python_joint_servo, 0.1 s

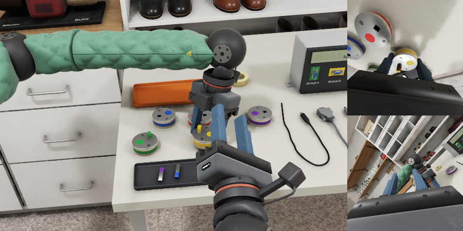R joints 70 -2 -75 96 -143 0 -107, 594 502 219, -4 96 29, 77 22 -61, 40. L joints -48 88 52 102 -77 103 -122, 557 692 28, -20 -20 -96, 71 -71 0, 59. Torso joints 437. Camera 552 14 585, -8 80 -59, 100 6 -5
right.servo_j([1.220, -0.041, -1.304, 1.669, -2.504, -0.006, -1.866])
right.gripper.move(0.040)
left.servo_j([-0.834, 1.541, 0.911, 1.784, -1.342, 1.803, -2.129])
left.gripper.move(0.059)
torso.move(0.437)

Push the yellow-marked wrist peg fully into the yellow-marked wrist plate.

right.servo_j([1.296, -0.020, -1.356, 1.639, -2.432, -0.154, -1.996])
right.gripper.move(0.034)
left.servo_j([-0.842, 1.540, 0.901, 1.784, -1.347, 1.785, -2.139])
left.gripper.move(0.049)
